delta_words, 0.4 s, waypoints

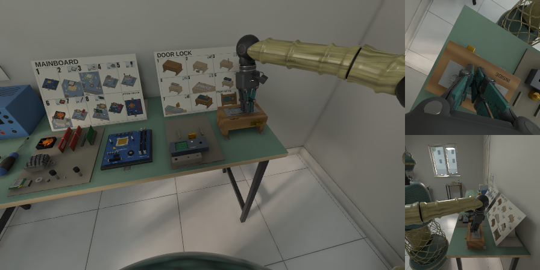R 191 433 643, 10 97 -24, -91 -1 -41, 8. Camera 1343, 0 68 74, 100 0 0

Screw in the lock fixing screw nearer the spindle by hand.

R left 7 down 1 near 1 cw 29 close 8
